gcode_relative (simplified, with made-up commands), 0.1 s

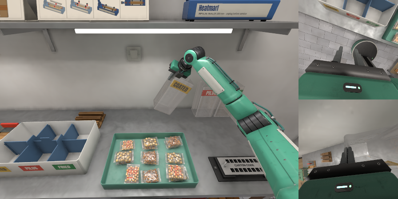R 789 -242 1130, 57 29 -77, -13 -89 -43, 1. L 329 471 1126, 15 0 -99, 2 -100 0, 36. Base. Head -9 34. Camera 142 -13 1438, 81 -12 -57, -15 -99 0

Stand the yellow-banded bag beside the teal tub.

T1 G91 G1 X-6.8 Y22.6 Z-0.5 A0.0 B0.0 C0.0 S0.0
T2 G91 G1 X0.0 Y0.5 Z-0.3
